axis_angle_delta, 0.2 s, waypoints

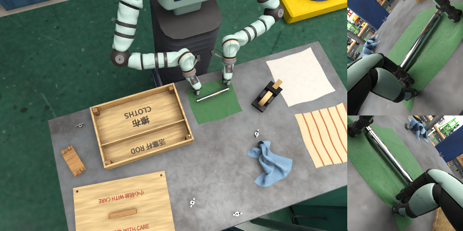R 388 -76 864, 3 1 -100, 98 21 3, 9, tips 12 24 105, 18 44 106, 3 47 105. L 386 80 864, 5 -2 -100, -98 20 -5, 9, tips 12 -25 105, 18 -45 106, 4 -47 106. Base. Camera 859 -358 2091, -29 10 -95, 31 95 1

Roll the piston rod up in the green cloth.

right position: 0.3 0.0 -0.2; rotation: 0.11 -0.97 -0.20 0.2; gripper: 0.0; thumb: 0.0 0.9 -0.1; index: 0.0 -0.5 -0.1; middle: 0.0 -0.6 0.0
left position: 0.3 0.0 -0.3; rotation: 0.19 -0.98 0.11 0.2; gripper: 0.0; thumb: 0.1 -0.7 -0.1; index: 0.0 0.7 -0.2; middle: 0.0 0.6 -0.1
base: 0.0 0.0 0.0
